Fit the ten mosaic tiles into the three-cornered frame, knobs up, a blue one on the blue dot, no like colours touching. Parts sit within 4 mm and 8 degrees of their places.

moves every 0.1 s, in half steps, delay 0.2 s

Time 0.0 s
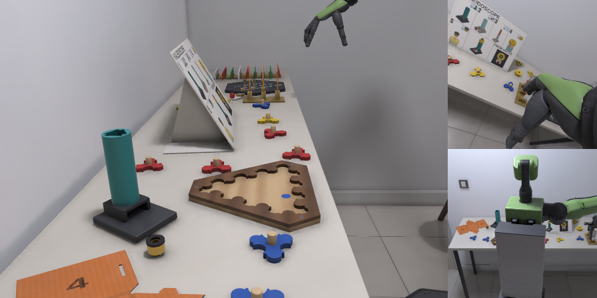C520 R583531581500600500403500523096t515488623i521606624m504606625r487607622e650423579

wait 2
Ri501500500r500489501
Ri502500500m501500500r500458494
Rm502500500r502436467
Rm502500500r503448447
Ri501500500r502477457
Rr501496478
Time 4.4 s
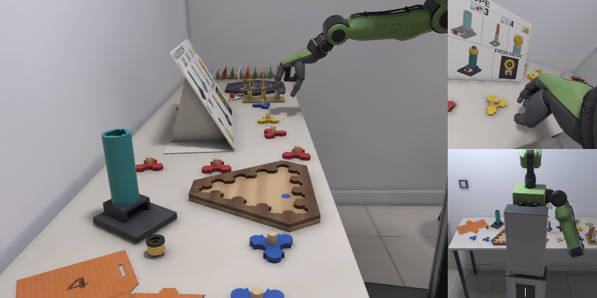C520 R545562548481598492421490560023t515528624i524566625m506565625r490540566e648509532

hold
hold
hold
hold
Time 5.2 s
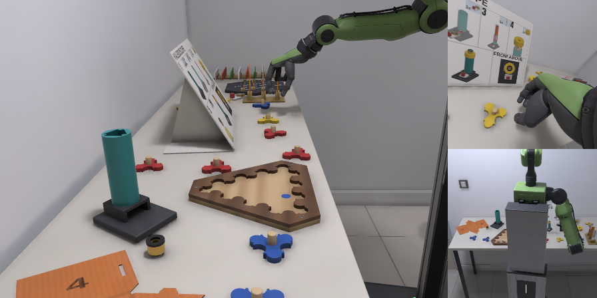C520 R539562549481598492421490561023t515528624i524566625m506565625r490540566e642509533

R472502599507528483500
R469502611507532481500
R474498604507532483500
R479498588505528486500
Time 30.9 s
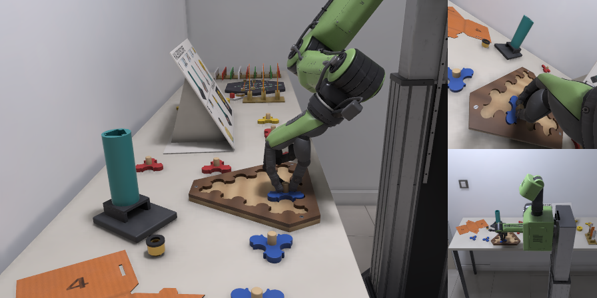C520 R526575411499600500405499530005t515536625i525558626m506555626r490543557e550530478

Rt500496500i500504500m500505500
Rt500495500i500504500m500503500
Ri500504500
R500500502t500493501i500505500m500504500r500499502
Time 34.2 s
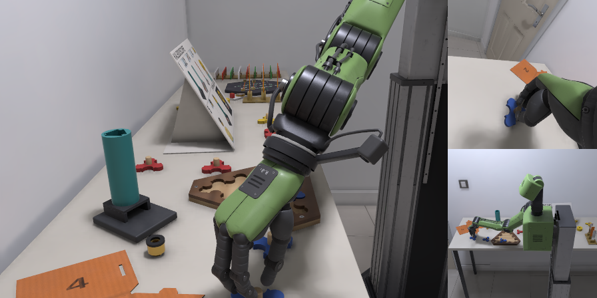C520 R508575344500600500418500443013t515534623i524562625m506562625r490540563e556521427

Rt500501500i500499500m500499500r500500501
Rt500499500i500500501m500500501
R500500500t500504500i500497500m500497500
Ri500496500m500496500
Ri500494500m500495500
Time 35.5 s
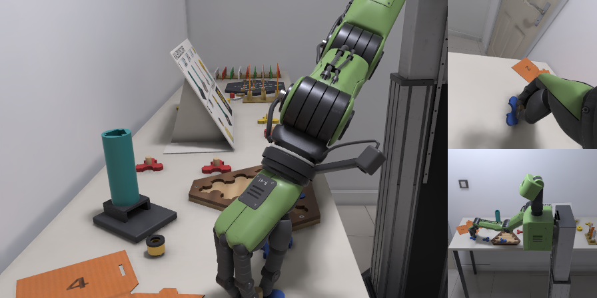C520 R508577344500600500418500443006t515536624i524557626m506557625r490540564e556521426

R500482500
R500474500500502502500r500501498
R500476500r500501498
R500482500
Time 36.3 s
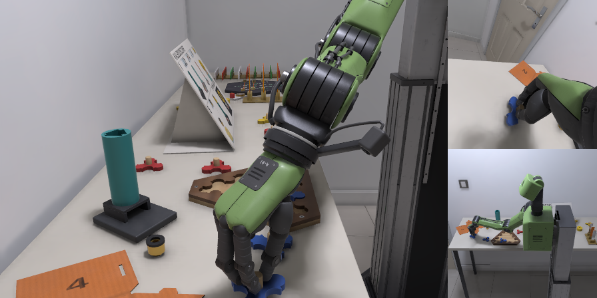C520 R508571344499600500417500444006t515536624i524557626m507556625r490541559e555521427

hold
R500490500e500490500
R500476500e500474500
R500458500e500460500
R502448502e498454500
R502440502e498452500
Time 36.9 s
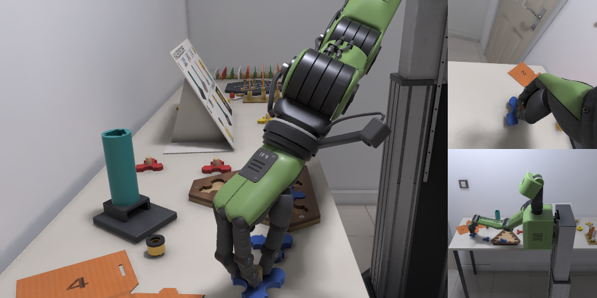C520 R508568344499600500417500444006t515536624i524557626m507556625r490541559e555518427

R500446500e498452500
R500452500e500452498
R500460500e502454498
R500470500e502460498
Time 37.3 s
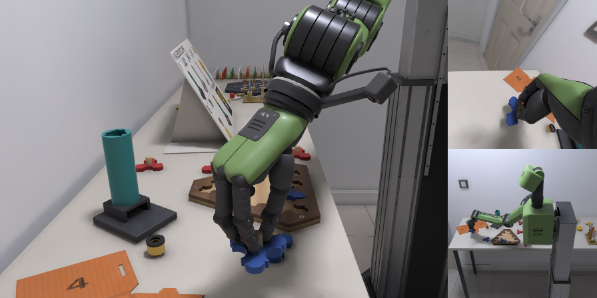C520 R508557344499600500417499444006t515536624i524557626m507556625r490541559e555509427

hold
hold
hold
hold
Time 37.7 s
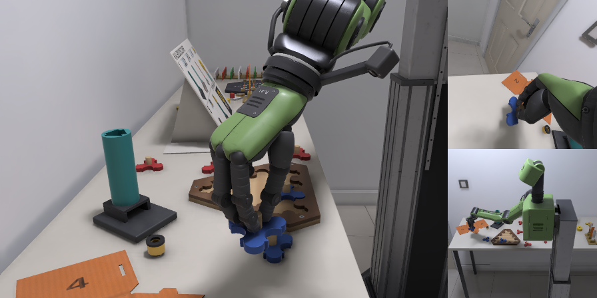C520 R508552344499600500417500444006t515536624i524557626m507556625r490541559e555501427

hold
R501500512500504498500
R502504528502510498500
R504510554502518498500
R506512578502526498500
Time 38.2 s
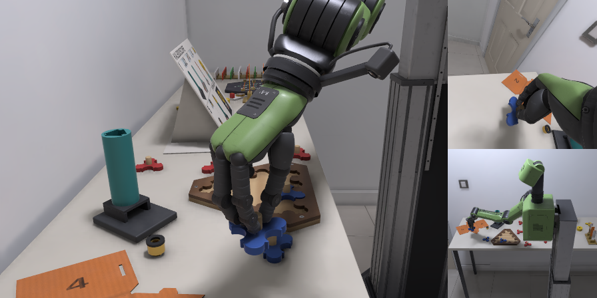C520 R508552344500600500417500445006t515536624i524557626m507556625r490541559e555501428

R508516602502534498500
R509518618502540498500t502507498i499495498r500501499
R512520627502542500500i499494498
R513518631502542502500t502508498m499497498r500501498
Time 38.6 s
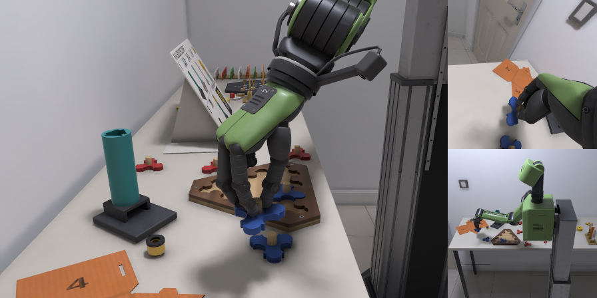C520 R509554360501600501408502460006t515536624i524557626m507556625r490541559e553507441

R515518633500542504500
R517518635500542506500t501508498
R517518637499542508500
R517516637499542510500
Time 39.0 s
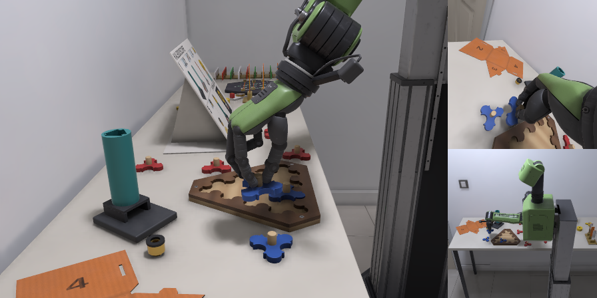C520 R512558386500600501401500489005t515536624i524557626m506555625r490542557e548510463

R517516635499542510500
R516520629499540510500m501499500
R512534601498532506500
R507546568500524500500
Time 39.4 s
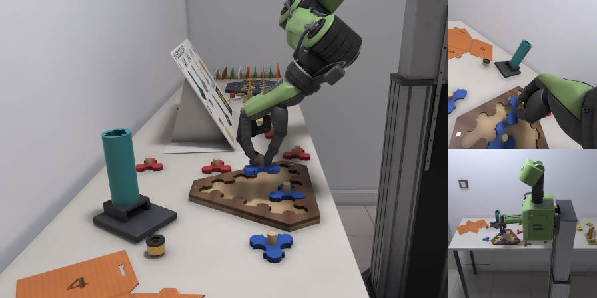C520 R515561415493600501402493519005t515536624i524557626m506555624r490542557e545506484

R505544532500514496500
R503530510500506496500
R502514500
hold
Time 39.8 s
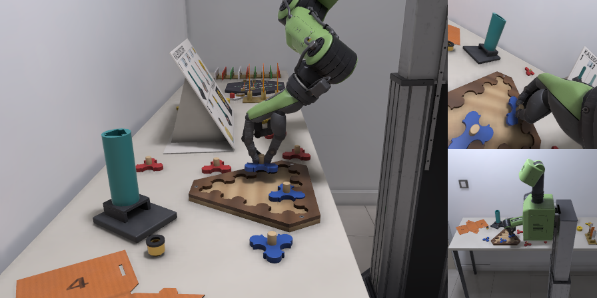C520 R517569430492600501407492536005t515536624i524557626m507556625r490542557e547504493

R500500500
hold
hold
R500504500502502500500
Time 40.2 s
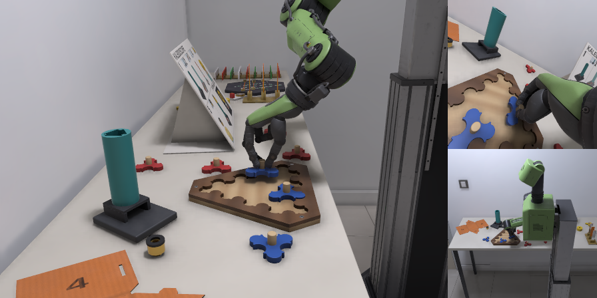C520 R517571431493600501407493537005t515536624i524557626m507556625r490542557e547505492

R500506500
R500510500500502498500
R500510500500500498500
R500510500
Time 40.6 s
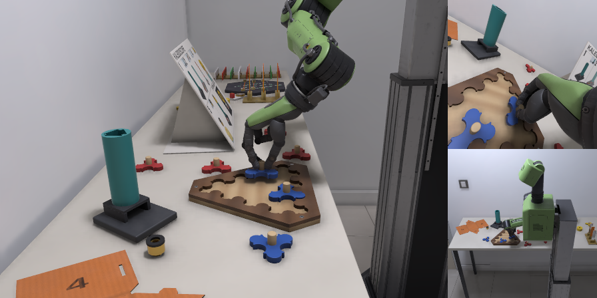C520 R517572430493600501408493538005t515536624i524557626m507556625r490542557e548506492

R500508500
R500508500500500498500
R500508502
R500506500
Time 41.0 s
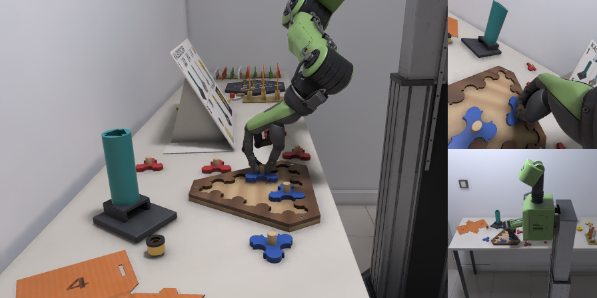C520 R517574430495600501408494538005t515536624i524557626m507555625r490542557e549506491

hold
R500502500
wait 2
Rt500506498m499500500
Rt500504499i499496499
Rt500501500i500499500m500499500
Rt500499500i500501500m501500500
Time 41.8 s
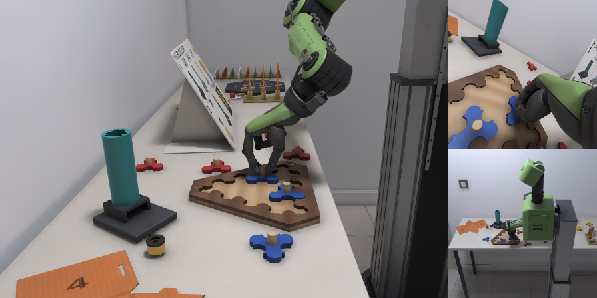C520 R517575430495600501408495538005t515536624i524557626m506556625r490542557e549507491

Rt500498500i500502500m501502500
Rt500496500i500503500m500504500
Rt500495500i500504500m500505500
hold
Rt500495501
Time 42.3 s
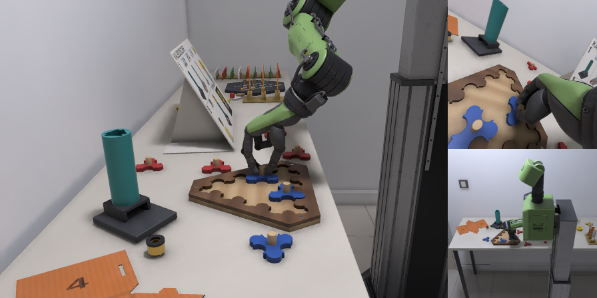C520 R517575430495600501408495538010t515534624i524560626m506559625r490542557e549507491

hold
Rt501496501
hold
hold
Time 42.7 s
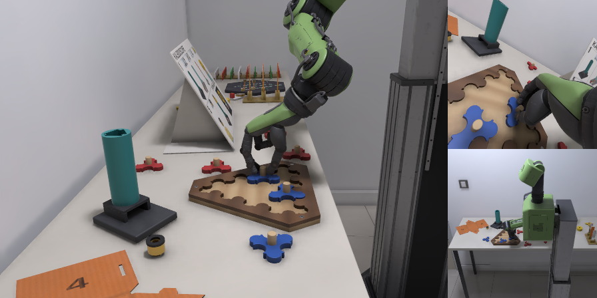C520 R517575430495600501408495538015t515532624i524563626m507561625r490542557e549507491

hold
R498496500t501496501
R498484500e500482500
R498464500t500497500i500501500e500464500
R500448500t499502499i500500499r500499504e498450502
R500442502t499503499r500498506e496448502
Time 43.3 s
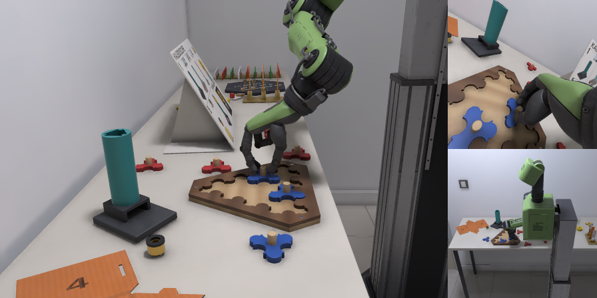C520 R517573430495600501408495538019t516528625i524563626m507561625r490542557e549506491

R500444502t499503500r500498506e496450502
R498450500m500501500r500499505e498452500
R498462500t500501500e502456500
R500476500r500500502e504468500
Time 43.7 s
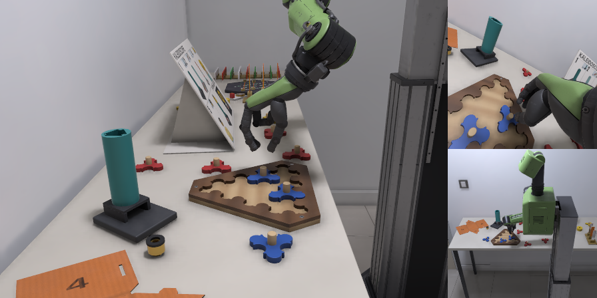C520 R517561431494600501408494538016t515531624i524562625m507561625r490540563e549495492

hold
Rr500500501
R500502500
hold
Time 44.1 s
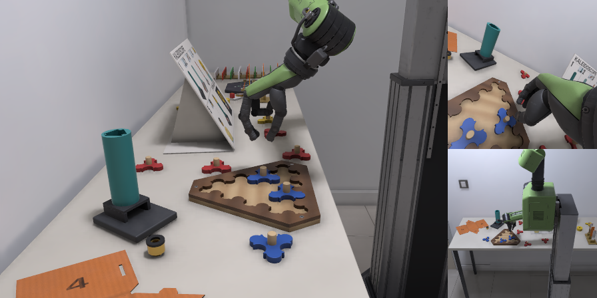C520 R517557431495600501408495538016t515531624i524563625m507562625r490540566e549489491

hold
R494500504500496500500t500496500i499503500m500504500
R487504511498488502500
R474508522498478502500t500497500m500503500
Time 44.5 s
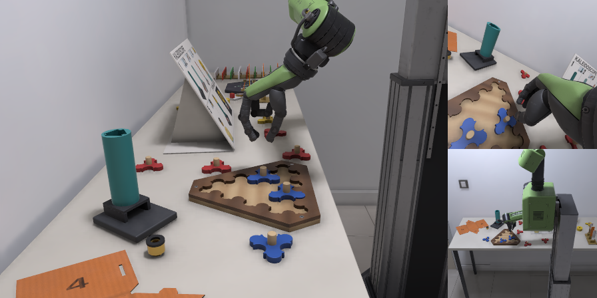C520 R517557431495600501407495538016t515531624i524563625m507562625r490540566e549489491

R462512531498468502500i500501500
R449516542498456502500
R442518549500450500500
R440518551502448498500
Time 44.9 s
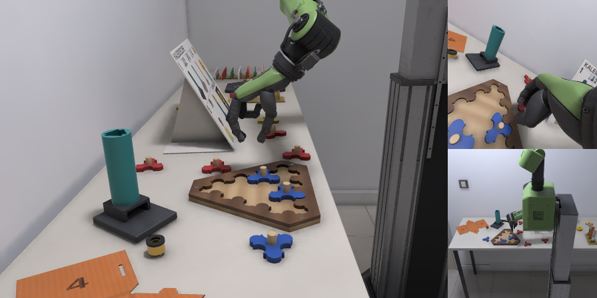C520 R511560436493600499402493520023t515528624i523565625m507566625r490540566e545483497

R442514547502450496500
R449510540502456494500
R462506531502466494500
R478504520502480496500
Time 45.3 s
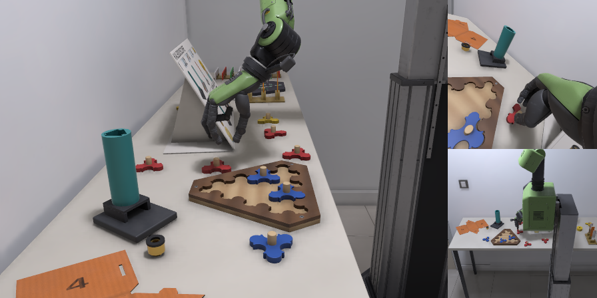C520 R498563446496600498401495484023t515528624i523566625m507566625r490540566e536468504

R487502511502490498500
R494500504
R500498500500498500500
hold
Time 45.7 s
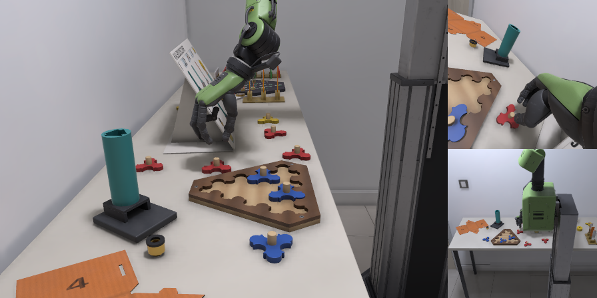C520 R494564450499600499404498471023t515528624i523566625m507566625r490540566e532461505

R500500500
hold
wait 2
R500510500t500502500m500499500
R498522500500502500500t500506498i500498499m500497499r500500498
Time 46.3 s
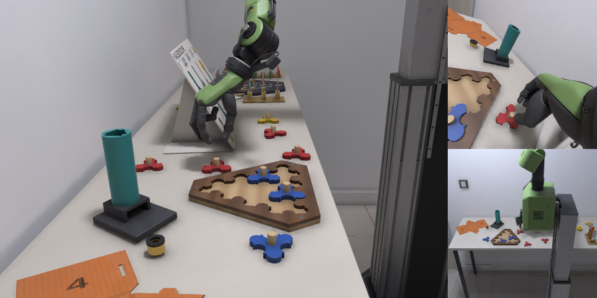C520 R494564450499600499405498470023t515528624i523566625m507566625r490540566e531460505

R498538502t500501500i501500500m500499500r500501500
R500548500502502498500t500504499i500498500m500498499r500500499
R502548500t500505499i500498500m500498499r500500497
R500538500502502498500i499497499r500500497
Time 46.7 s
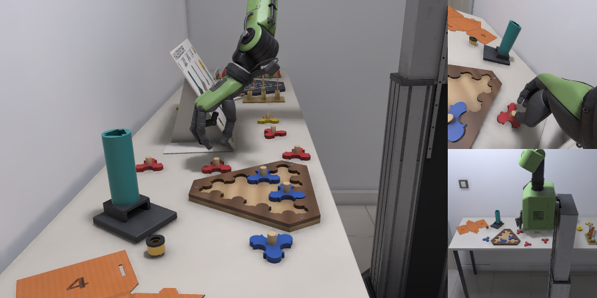C520 R494568450499600499404499471018t515531623i524564625m507564625r490540565e535466505

R498524498t500498501i500499500m500499501r500500502
R500514498t500498501m500501501r500500503
Rt500502500i500498500m500499500r500501500
Rt500499500i500501500m499500500r500500501
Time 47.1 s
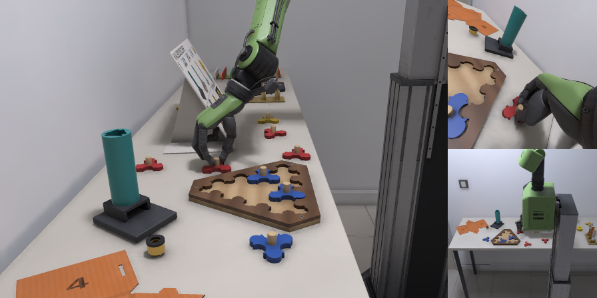C520 R494577450500600500404500472012t515535623i523562624m507562624r490540563e541475503

Rt500498501i500500501m500500501
Rt500501501i500497501m500497501
R500500500m500496500
Rt500505500i500494500m500494500
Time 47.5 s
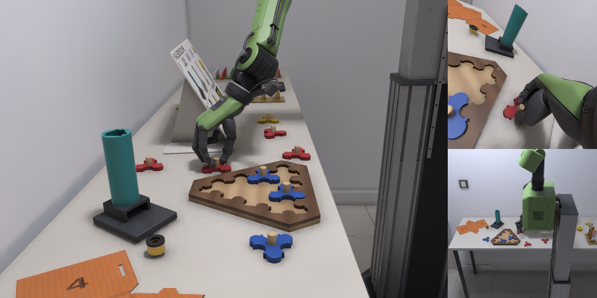C520 R494577450500600500404500472015t515532624i524563625m506563625r490540566e541476503

Rt500505500i500494500m500495500
Rt500500499i500493500m500495500
Rt500502499i500497499m500499499
Rt501507498i499497498m500498499r500500499
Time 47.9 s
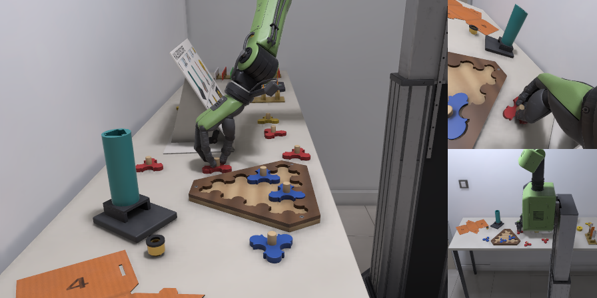C520 R494577450500600500404500472007t515535625i524557626m506557626r490540566e541476503

Rt501512497i499497498m500498498r500500497
R500496500
R498490502t501509497r500500497
R494480502500500502500i499495498r500500497
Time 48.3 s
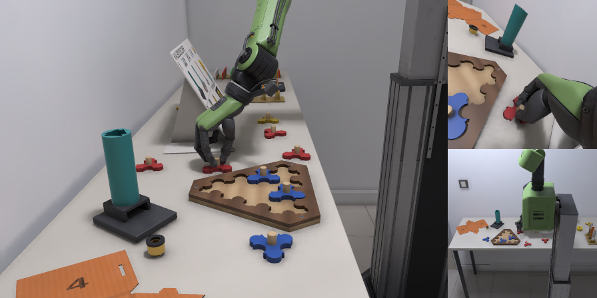C520 R494577450500600500404500472005t515536624i524557626m506556625r490540564e541476503

R492466503498500502500t501508498
R496454500498498502500r500500497
R502450500
R506456500500498500500r500501497
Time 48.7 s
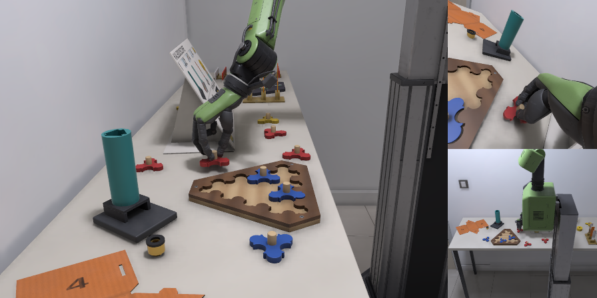C520 R492572451499600499404499472005t515536624i524557626m506556625r490540561e538472504

R508470499500498500500
R508484499
Rt502508497r500501499
hold
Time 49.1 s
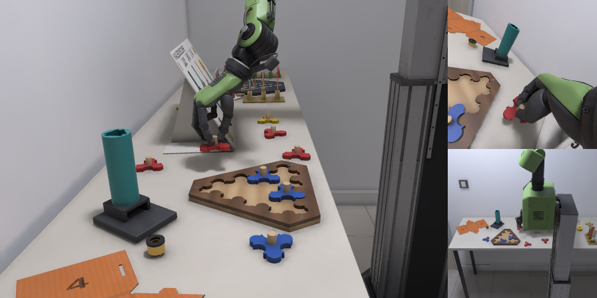C520 R493564450498600499405498470005t515536624i524557626m506556625r490541558e532461505

hold
R501498488
R502496472498502504500
R504496446496506506500
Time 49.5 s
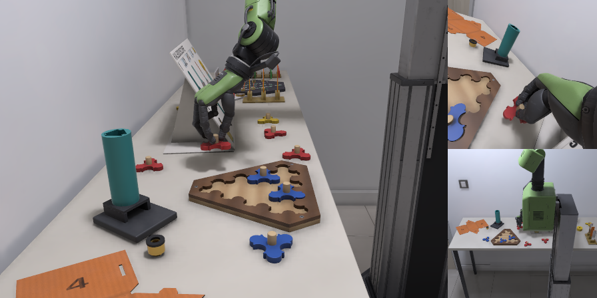C520 R494564450499600499405498470005t515536624i524557626m506556625r490542557e531460505

R504496421497510508500
R502498400499516510500
R501502390500518506500
R502522406502514500500
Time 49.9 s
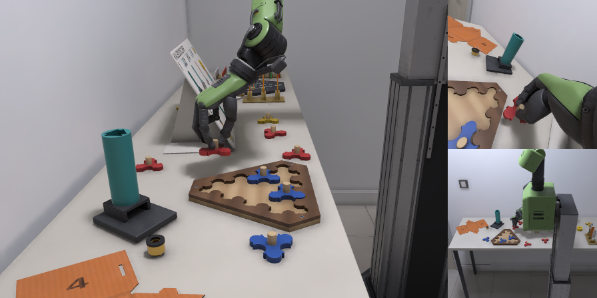C520 R494563438493600497403493475005t515536624i524557626m506556625r490542557e534467502

R503540434502508494500
R503538468502504494500
R501524492500500496500
R500510502
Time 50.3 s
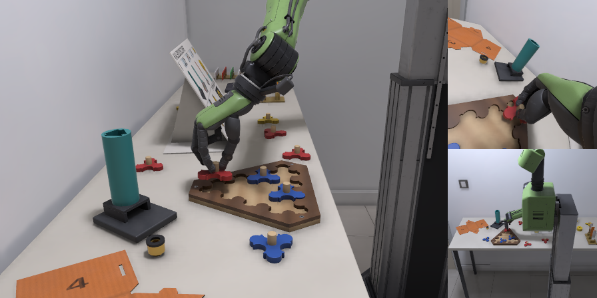C520 R495569420495600499401495484005t515536624i524557626m506556625r490542557e543485488

hold
hold
hold
hold
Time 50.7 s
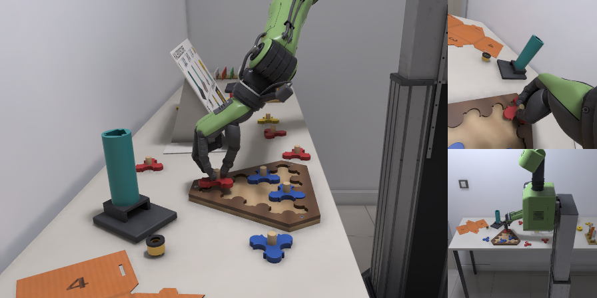C520 R495571420496600499401496484005t515536624i524557626m506556625r490542557e545488485

hold
R498502502
R498506502500498500500i498494498r500501499
R500510500
R500510500
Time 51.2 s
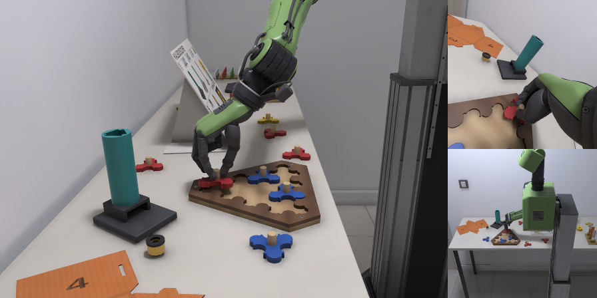C520 R495571420496600499401496484005t515536624i524557626m506556625r490542557e545487485

R500510498500500498500
R500508500
R500508500
R500506500
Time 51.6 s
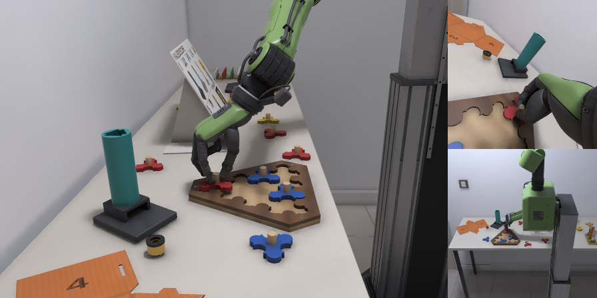C520 R494573420497600499402496483005t515536624i524557626m506556625r490543556e546488484

R500506500
hold
hold
R500500500
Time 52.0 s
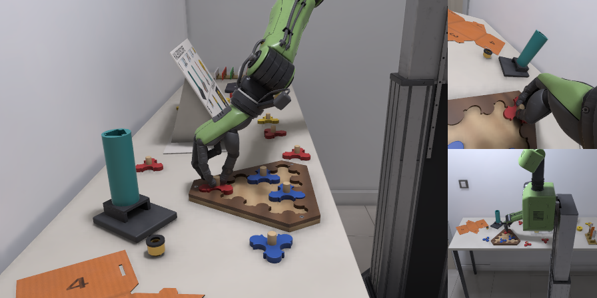C520 R494575420497600499402497483005t515536624i524557626m506556625r490543556e546489483

hold
hold
Rt501506499m500498500r500500501
Rt501504499i499496499m500499500
Rt500501500i500499500
